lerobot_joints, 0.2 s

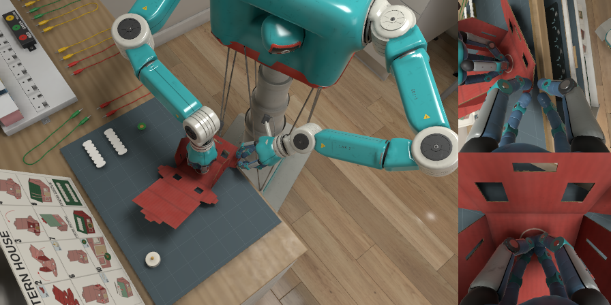R joints 77 19 -79 80 77 -80 32, 454 -13 22, 3 0 -100, 72 69 3, 0, tips 0 -4 123, 6 0 123, 0 4 123, -6 0 123. L joints 70 57 -96 126 30 -29 119, 383 82 44, 31 -64 -71, -95 -19 -25, 17, tips 0 15 123, 15 0 123, 0 -15 124, -15 0 123. Torso joints 468. Base. Camera 848 268 1017, -42 -21 -88, -51 86 4
{"right_j1.pos": 77.3, "right_j2.pos": 19.2, "right_j3.pos": -79.4, "right_j4.pos": 79.6, "right_j5.pos": 76.9, "right_j6.pos": -80.0, "right_j7.pos": 32.2, "right_grip.pos": 0, "right_thumb_x.pos": 0.0, "right_thumb_y.pos": -3.6, "right_thumb_z.pos": 122.6, "right_index_x.pos": 5.9, "right_index_y.pos": 0.0, "right_index_z.pos": 122.5, "right_middle_x.pos": 0.0, "right_middle_y.pos": 4.4, "right_middle_z.pos": 122.6, "right_ring_x.pos": -6.0, "right_ring_y.pos": 0.0, "right_ring_z.pos": 122.7, "left_j1.pos": 69.7, "left_j2.pos": 57.4, "left_j3.pos": -95.9, "left_j4.pos": 125.8, "left_j5.pos": 30.2, "left_j6.pos": -28.9, "left_j7.pos": 119.0, "left_grip.pos": 13, "left_thumb_x.pos": 0.0, "left_thumb_y.pos": 14.9, "left_thumb_z.pos": 123.1, "left_index_x.pos": 14.7, "left_index_y.pos": 0.0, "left_index_z.pos": 123.2, "left_middle_x.pos": 0.0, "left_middle_y.pos": -15.4, "left_middle_z.pos": 123.5, "left_ring_x.pos": -15.2, "left_ring_y.pos": 0.0, "left_ring_z.pos": 123.1, "t1.pos": 467.7, "forward.pos": 0.0, "left.pos": 0.0, "turn_left.pos": 0.0}

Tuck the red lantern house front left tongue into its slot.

{"right_j1.pos": 76.6, "right_j2.pos": 18.8, "right_j3.pos": -80.0, "right_j4.pos": 78.9, "right_j5.pos": 76.5, "right_j6.pos": -79.3, "right_j7.pos": 31.9, "right_grip.pos": 0, "right_thumb_x.pos": 0.0, "right_thumb_y.pos": 25.3, "right_thumb_z.pos": 98.3, "right_index_x.pos": -32.1, "right_index_y.pos": 0.0, "right_index_z.pos": 84.4, "right_middle_x.pos": 0.0, "right_middle_y.pos": -32.7, "right_middle_z.pos": 84.5, "right_ring_x.pos": 32.0, "right_ring_y.pos": 0.0, "right_ring_z.pos": 84.6, "left_j1.pos": 69.9, "left_j2.pos": 57.3, "left_j3.pos": -96.0, "left_j4.pos": 125.5, "left_j5.pos": 30.4, "left_j6.pos": -28.7, "left_j7.pos": 118.9, "left_grip.pos": 0, "left_thumb_x.pos": 0.0, "left_thumb_y.pos": 6.9, "left_thumb_z.pos": 119.1, "left_index_x.pos": 3.7, "left_index_y.pos": 0.0, "left_index_z.pos": 117.2, "left_middle_x.pos": 0.0, "left_middle_y.pos": -3.4, "left_middle_z.pos": 117.6, "left_ring_x.pos": -4.2, "left_ring_y.pos": 0.0, "left_ring_z.pos": 117.1, "t1.pos": 467.3, "forward.pos": -0.1, "left.pos": 0.0, "turn_left.pos": 0.0}
